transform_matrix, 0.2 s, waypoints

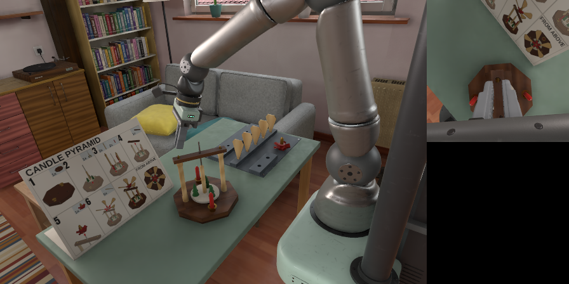R 481 130 230, 18 25 -95, 83 -55 1, 12. Base. Camera -90 644 642, 57 -67 -48, -78 -62 -7
matrix: 0.526 0.832 0.178 0.481 0.793 -0.555 0.253 0.130 0.309 0.009 -0.951 0.230; gripper: 0.012
base: 0.000 0.000 0.000

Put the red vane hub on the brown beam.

matrix: 0.588 0.784 0.198 0.472 0.747 -0.620 0.237 0.102 0.309 0.008 -0.951 0.253
